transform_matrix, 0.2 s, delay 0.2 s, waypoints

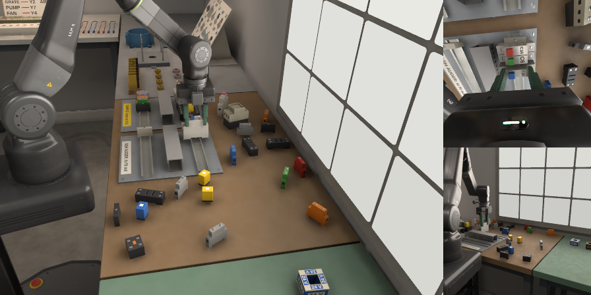R 515 19 935, 0 0 -100, 97 -23 0, 44. Base. Camera 135 -936 1494, 37 76 -54, 90 -43 3
matrix: 0.235 0.972 0.001 0.515 0.972 -0.235 -0.002 0.019 -0.002 0.002 -1.000 0.935; gripper: 0.044
base: 0.000 0.000 0.000

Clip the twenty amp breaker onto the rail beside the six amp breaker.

matrix: 0.235 0.972 0.002 0.516 0.972 -0.235 0.000 0.018 0.001 0.001 -1.000 0.934; gripper: 0.034
base: 0.001 0.001 -0.001
